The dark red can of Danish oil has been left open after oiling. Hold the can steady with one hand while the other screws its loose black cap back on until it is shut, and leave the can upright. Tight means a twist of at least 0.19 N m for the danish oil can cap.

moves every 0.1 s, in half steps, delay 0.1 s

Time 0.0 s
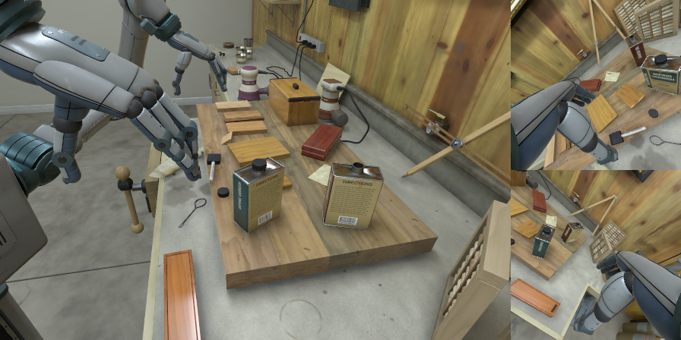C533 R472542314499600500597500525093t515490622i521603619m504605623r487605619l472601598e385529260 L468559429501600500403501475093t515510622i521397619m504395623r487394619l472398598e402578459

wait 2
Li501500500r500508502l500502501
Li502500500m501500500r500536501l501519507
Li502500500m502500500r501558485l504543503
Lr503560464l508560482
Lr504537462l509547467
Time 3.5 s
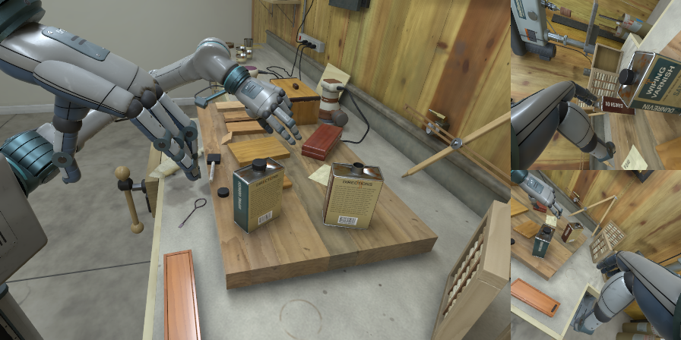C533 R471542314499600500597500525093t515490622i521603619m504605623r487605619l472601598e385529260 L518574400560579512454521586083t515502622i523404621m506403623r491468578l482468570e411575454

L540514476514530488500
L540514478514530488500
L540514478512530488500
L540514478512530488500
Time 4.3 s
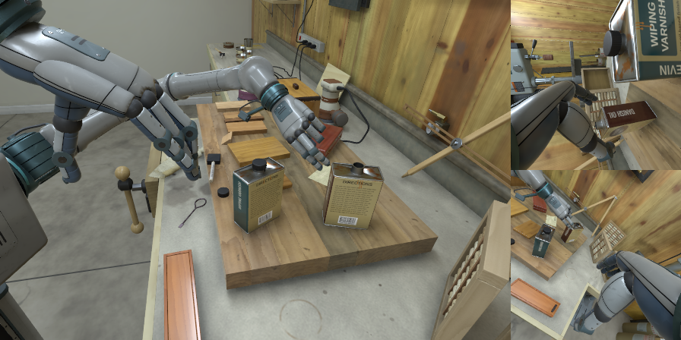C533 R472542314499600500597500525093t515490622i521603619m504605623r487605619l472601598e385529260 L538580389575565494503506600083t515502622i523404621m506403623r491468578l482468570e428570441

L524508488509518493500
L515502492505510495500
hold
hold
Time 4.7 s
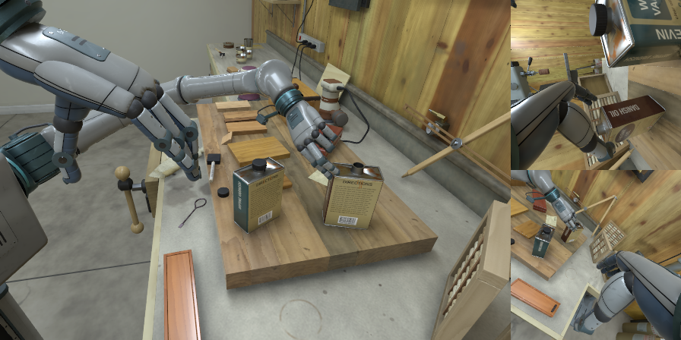C533 R472542314499600500597500525093t515490622i521603619m504605623r487605619l472601598e385529260 L543581386577562489514500599083t515502622i523404621m506403623r491468578l482468570e432570437

L500502500500500500500
L507508493500498500500
L516516487
L527526484500496500500
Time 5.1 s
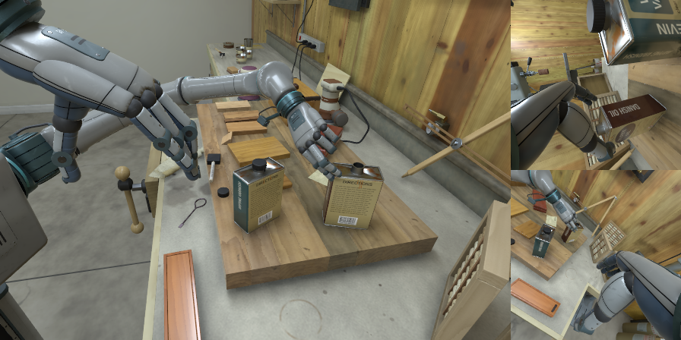C533 R471542315499600500597500525093t515490622i521603619m504605623r487605619l472601598e385529260 L544582385578562489514500599083t515502622i523404621m506403623r491468578l482468570e432570436

L535532486
L536530490
L533524495
L527520496
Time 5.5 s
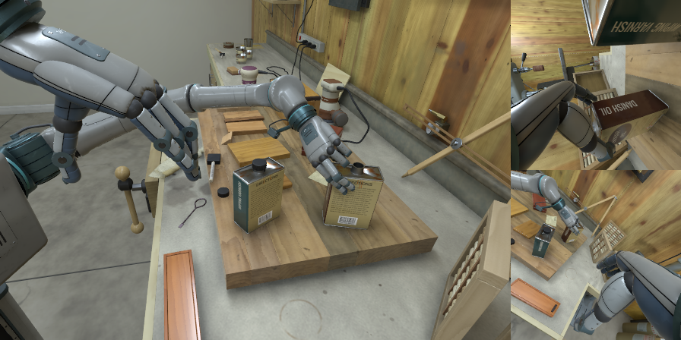C533 R472542314499600500597500525093t515490622i521603619m504605623r487605619l472601598e385529260 L552589382578562490512500599083t515502622i523404621m506403623r491468578l482468570e438572429

L521518497
L512510498
hold
hold
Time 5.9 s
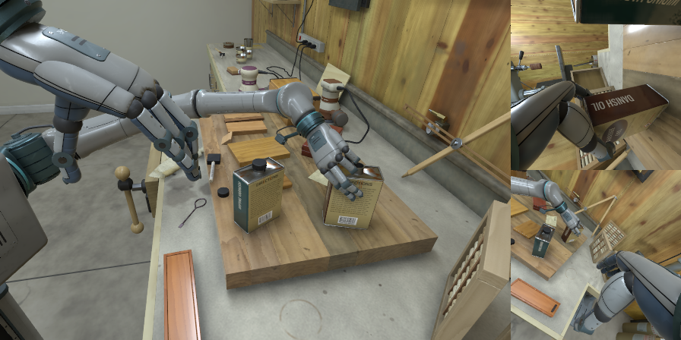C533 R472542314499600500597500525093t515490622i521603619m504605623r487605619l472601598e385529260 L555592382578562490512500599083t515502622i523404621m506403623r491468578l482468570e441573426

Lt500495500i500505501m500505500
hold
Lt500495500m500505500
Lt500496500i500507501m500505500
Li500509501m500505500
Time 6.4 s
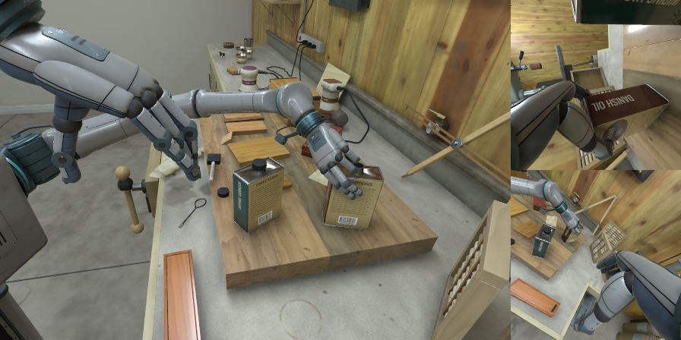C533 R472542314499600500597500525093t515490622i521603619m504605623r487605619l472601598e385529260 L555592382578562490512500599073t515497622i523409622m506408623r491468578l482468570e441573426

Lt500497500m500505500
Lt500497500m500505500
Lt500497500i500503500m500505500
Lt500497500m500505500
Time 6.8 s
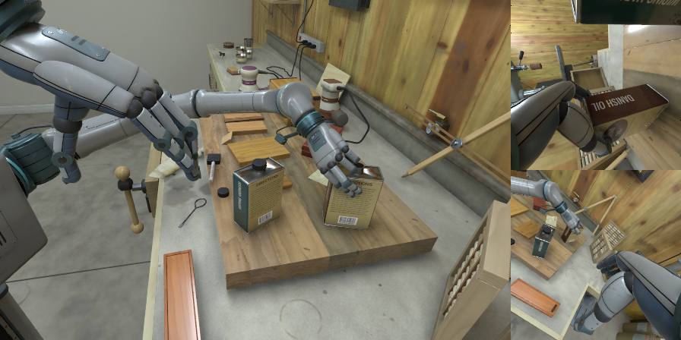C533 R472542314499600500597500525093t515490622i521603619m504605623r487605619l472601598e385529260 L555592382578562490512500599062t515493622i523417623m506415623r491468578l482468570e441573426

Lt500496500m500505500
Lt500495500i500502500m500505500
Lt500501500m500505500
Lm500505500
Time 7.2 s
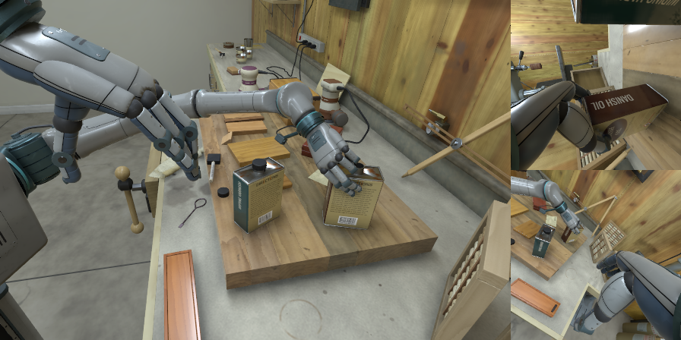C533 R472542314499600500597500525093t515490622i521603619m504605623r487605619l472601598e385529260 L555592382578562490512500599054t515490622i523420623m506420623r491468578l482468570e441573426

Lt500501500i500501500m501500500
hold
Li501502500m500498500
hold
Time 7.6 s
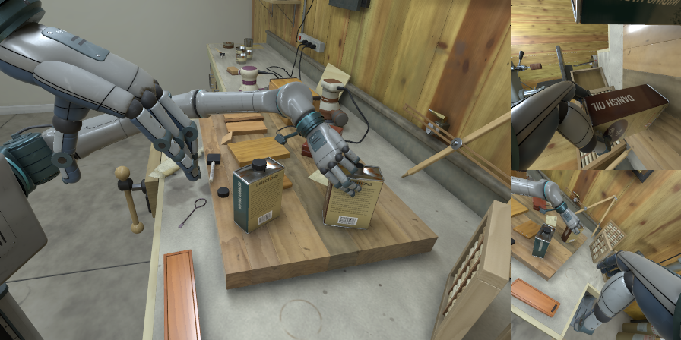C533 R472542314499600500597500525093t515490622i521603619m504605623r487605619l472601598e385529260 L555592382578562490512500599055t515492622i523421623m507421623r491468578l482468570e441573426

Li500502500
Li500504500
Li500507500
Lt500490499i500505499m500505499r500501499
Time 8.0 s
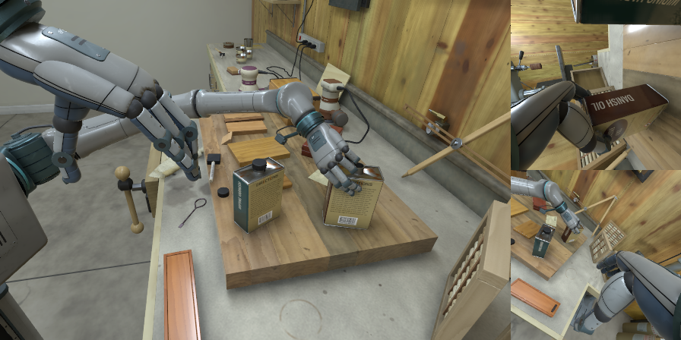C533 R472542314499600500597500525093t515490622i521603619m504605623r487605619l472601598e385529260 L555592382578562490512500599055t515492622i524423623m506420623r491468578l482468570e441573426

Lt501474496i499512498m500512497r500501496l501501497
Lt503461489i498519496m500519494l502501496
Lt503460488i497522496m499520494r500501496
Lt504460487i497524495m499521493r500501496l502500496
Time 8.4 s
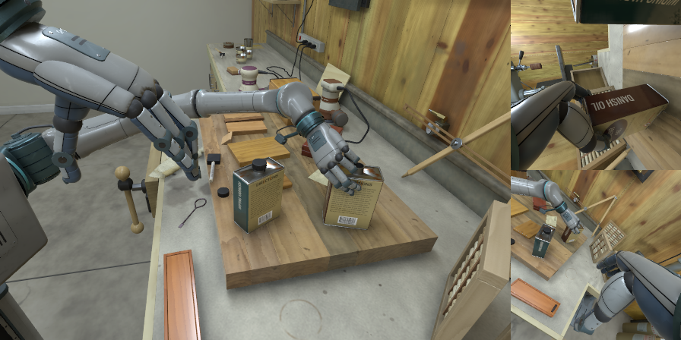C533 R472542315499600500597500525093t515490622i521603619m504605623r487605619l472601598e385529260 L555592382578562490512500599050t515488622i524423623m507423623r491469575l482469567e441573426

Lr500501496l502501496
Lr500501496l501501496
Lr500501496l501501496
hold
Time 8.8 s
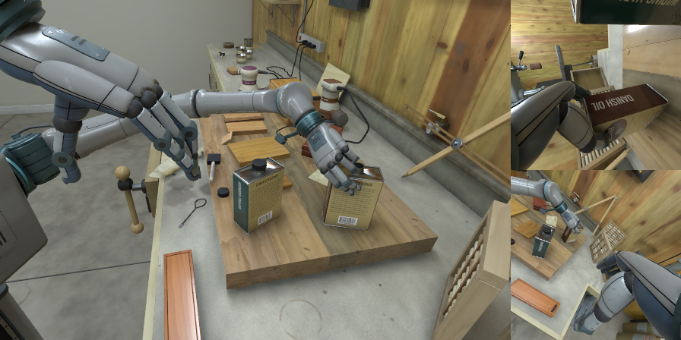C533 R472542314499600500597500525093t515490622i521603619m504605623r487605619l472601598e385529260 L555592382578562491512500599049t515488623i524423623m506423623r491470572l483470563e441573426

L500498500r500501496l501500497
L500484500r500501496
L498468498500498500500
L487448492500494500500r500500496l500499499
